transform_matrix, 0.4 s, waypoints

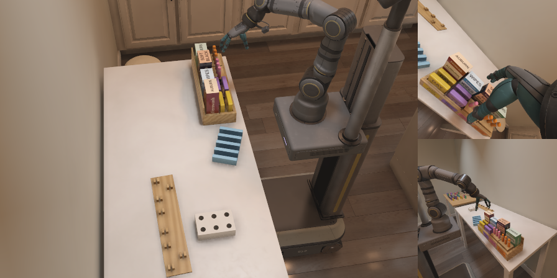R 330 -217 276, 1 0 -100, 100 2 1, 81, tips 13 -10 103, 18 88 105, 3 89 105. Base. Camera 636 1169 1373, -9 -64 -76, -99 14 1
matrix: -0.017 1.000 0.008 0.330 1.000 0.017 0.000 -0.217 0.000 0.008 -1.000 0.276; gripper: 0.081; thumb: 0.013 -0.010 0.103; index: 0.018 0.088 0.105; middle: 0.003 0.089 0.105
base: 0.000 0.000 0.000

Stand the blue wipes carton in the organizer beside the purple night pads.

matrix: -0.018 1.000 0.006 0.330 1.000 0.018 0.001 -0.217 0.001 0.006 -1.000 0.272; gripper: 0.080; index: 0.018 0.089 0.104; middle: 0.003 0.090 0.105
